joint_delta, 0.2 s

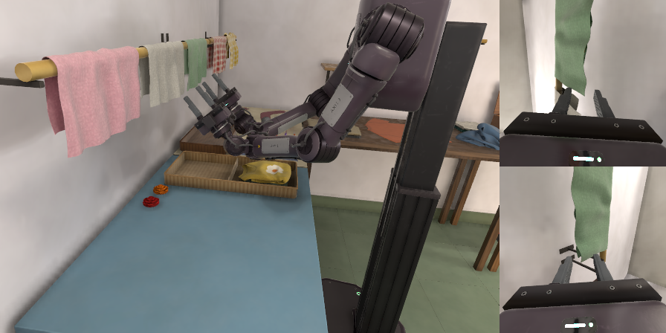R joints 25 16 -53 63 70 36 -42, 627 -160 347, 66 7 74, -74 -7 67, 40. L joints 20 -6 -45 56 70 48 -62, 598 53 335, 66 7 75, 74 8 -67, 43. Torso joints 826. Base. Camera 170 994 547, 22 -89 -40, -96 -26 6

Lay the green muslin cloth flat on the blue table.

R512506497512487484489500 L510510492515490478487498 B500500500
